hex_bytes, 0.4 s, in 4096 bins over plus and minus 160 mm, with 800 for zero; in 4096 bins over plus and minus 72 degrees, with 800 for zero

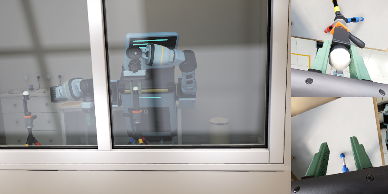R -321 426 1666, -1 100 0, 22 0 98, 38. L -61 261 1595, 1 100 0, -98 1 17, 31. Base. Camera 643, -1 17 98, 100 4 0

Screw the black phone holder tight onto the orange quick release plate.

800800800800800800A768057FD7FE7FA804346C11800800800
